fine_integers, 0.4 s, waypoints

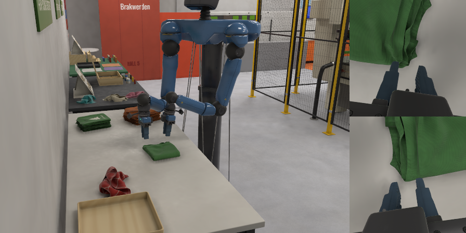R 467 -196 80, 6 5 -100, 64 76 8, 28. L 363 -106 79, 9 -11 -99, -65 -76 2, 30. Base. Camera 2025 758 800, -85 -42 -31, -44 90 0
46676,-19574,8048,10645,29098,1111,2754,36254,-10581,7939,28796,-10532,1915,2968,0,0,0

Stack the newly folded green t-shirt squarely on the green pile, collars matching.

50274,-15208,9963,10689,29238,220,3153,39852,-6352,9851,28590,-10438,1887,2968,-9,-17,-3
